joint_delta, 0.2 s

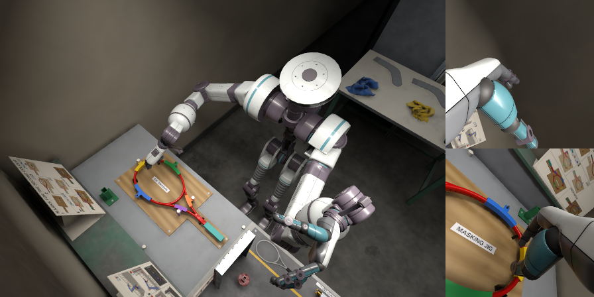R joints 6 58 2 120 29 -74 24, 556 -513 127, -1 -28 -96, 100 -6 1, 22, tips 21 29 153, 22 87 155, 9 55 90. L joints 87 12 14 107 25 -100 101, 714 324 905, 69 -71 16, -71 -63 31, 119, tips 21 14 152, 30 -130 154, 6 -130 154. Torso joints 549. Base. Camera 961 321 1596, -44 -35 -83, -68 73 5

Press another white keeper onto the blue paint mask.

R519468474552479439552500t499500499i500500500m500500502 Lt500500500m500500500 B500500500
